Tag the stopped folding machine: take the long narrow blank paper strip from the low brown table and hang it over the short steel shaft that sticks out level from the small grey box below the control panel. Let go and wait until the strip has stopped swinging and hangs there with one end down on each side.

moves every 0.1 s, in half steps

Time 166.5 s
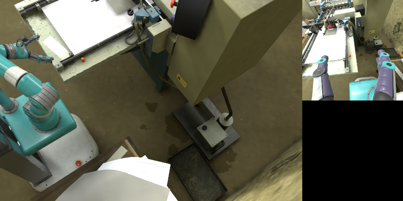C565 R404760423572550549553508415106t500437622i510562623m490562623e418746360

Rt500501500i500499500m500499500
R515508500498504501500t500505500i500495500m500495500
R537524499496512499500
R558542496492518501500t500504500i500496500m500496500
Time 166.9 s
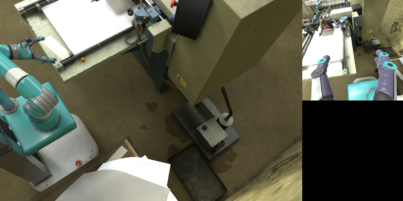C565 R409764422574551544548506412102t500441623i510558624m490558624e417747357

R570556496487520504500t500504500i500496500m500496500
R577566497483522507500t500504500
R578574496482520510500t500501500i500499500m500499500
R581578497483518512500t500505501i500496501m500496501
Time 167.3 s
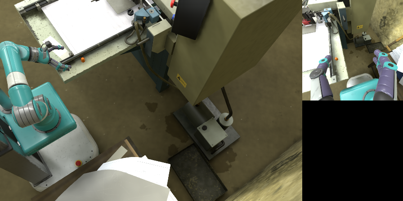C565 R425778421577559526534497406096t500444623i510555624m490555624e405748345

R583578497486516515500t500499500i500499500m500499500
R585574492488514514500t500504501i500497501m500497501
R590568486490510514500t500500499i500501500m500501500
R592564479492508513500t500505500i500498500m500498500
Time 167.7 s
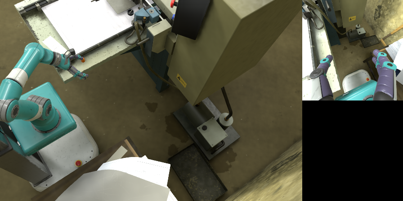C565 R443793419572568513526491404091t500447623i510553624m490553624e385746348

R590564471494506514500t500500499i500501500m500501500
R583566463497504516500t500504501i500497500m500497500
R575572457499504517500t500497499i500502499m500502499
R569578453502502518500
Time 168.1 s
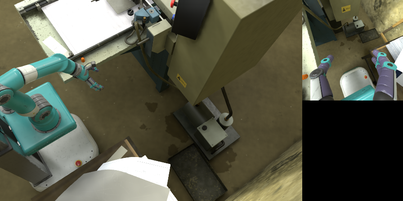C565 R460808412563577509523493403089t500448623i510552624m490552624e377742363

R562582451506500519500t500496499
R557582448507498517500
R554584445507498515500
R545584444504500511500
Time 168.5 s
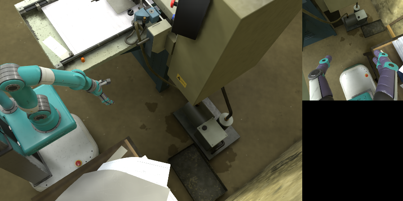C565 R471825401553584514525501403094t500445622i510554623m490554623e388740376

R534584447499500509500
R527586447494500506500
R529586440487502506500
R527578441483506505500
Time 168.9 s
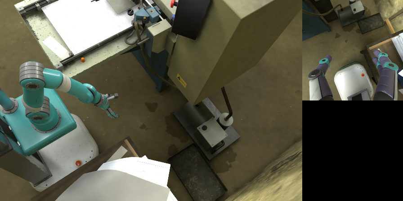C565 R477842390548587508523496403094t500445622i510554623m490554623e406741380

R518558452485506505500
R510538465487506504500
R508528472487506504500e535510504
R507528475487508504500e524518503
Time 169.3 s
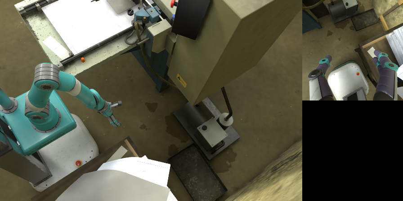C565 R480850383546589499520489403094t500445622i510554623m490554623e419743380

R505528475487506504500
R508526472487508504500
R513540462480512509500
R513552454472516511500
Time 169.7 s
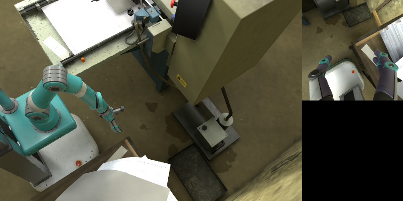C565 R481857376541590485513478403094t500445622i510554623m490554623e425748381

R511556457467518515500
R510552465468518517500
R507550475468518517500
R502552480468518517500
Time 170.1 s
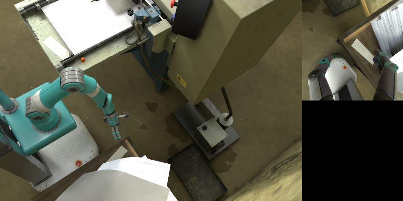C565 R483868368527588460505457410094t500445622i510554623m490554623e439757385

R499558484468518519500
R496568480473518521500
R495582472478514522500
R495588466481512519500
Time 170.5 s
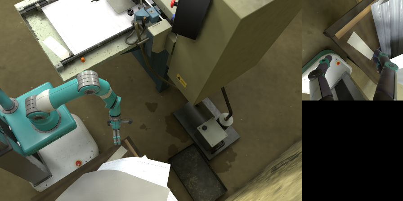C565 R482883363509581442503442419094t500445622i510554623m490554623e452773391

R499582465487508512500
R504568467494504506500
R504552473
R503536482
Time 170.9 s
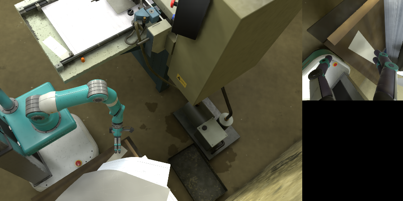C565 R482897357503579439504438421094t500445622i510554623m490554623e460788389

R501516491
R501504497
hold
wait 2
R500500500
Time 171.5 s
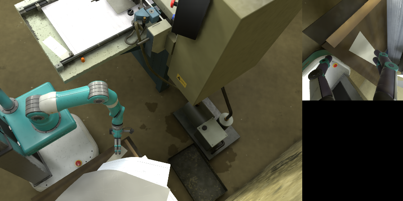C565 R482898356503579439504439421094t500445622i510554623m490554623e461790388

R499504498
R501508496
R501508496
R499508498
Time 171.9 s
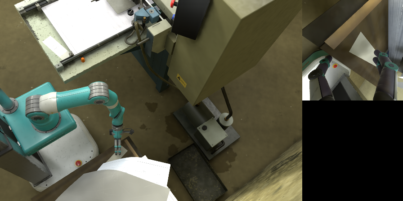C565 R482899355503579439503439421094t500445622i510554623m490554623e462791387

R499510498
R499510496
R499508496
R499508498499498503500
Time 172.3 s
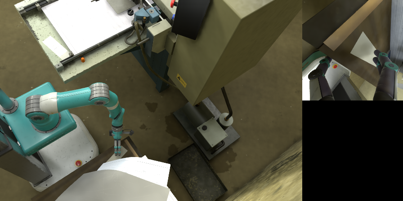C565 R482901355503579439504439421094t500445622i510554623m490554623e462793387

R501508497
R501510497500500500500
R499510498
R499510498
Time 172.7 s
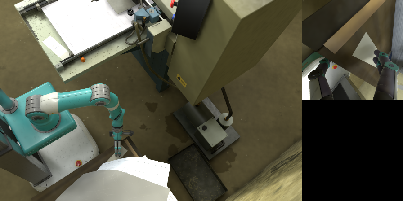C565 R482903354503579438504438421094t500445622i510554623m490554623e463795387

R500508500
R500508500
R500510500
R500510500
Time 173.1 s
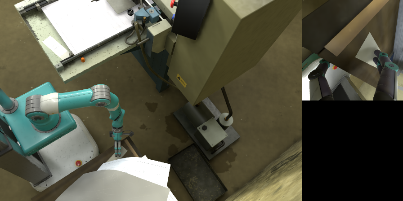C565 R482905354503579438504438421095t500445622i510555623m490555623e463797387

R500510500
R500512500
R500498500i500496501m500497501
Rm500495501
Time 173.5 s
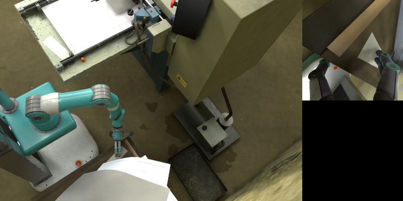C565 R482905354503578438504438422096t500445622i510556623m490556623e463797387

Ri500494501m500494501
Ri500497501m500497501
Ri500497501m500497501
Ri500497501m500497501
R498502501500498500500i500496501
R492502502500494500500m500496501
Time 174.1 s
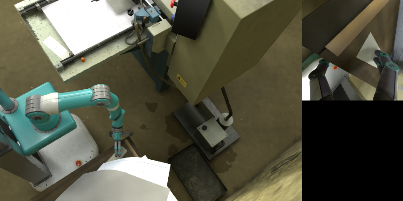C565 R482905354503578438504438422095t500445622i510555623m490555623e463797387

R483502505500488500500
R476500510502484499500
R471500509503480501500i500495501m500496501
R467502508501478502500m500496501
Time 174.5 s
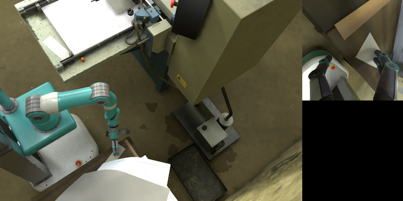C565 R478905356510579439513438423095t500445622i510554623m490554623e463795389

R463502510500476500500m500496501
R461502508500476500500
R462502506502476499500
R463502503502476499500m500496501
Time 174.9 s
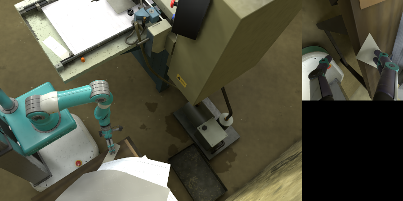C565 R471905357521578441526438426094t500445622i510554623m490554623e462795391

R461502502503474501500
R461502502501474502500
R464502499500478500500i500495502m500495501
R468502498502480499500
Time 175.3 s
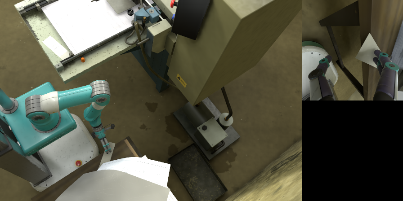C565 R463905358530578445539438432094t500445622i510554623m490554623e462797392

R472502498503482501500
R479502498501486502500
R485500499500490500500
R491494499
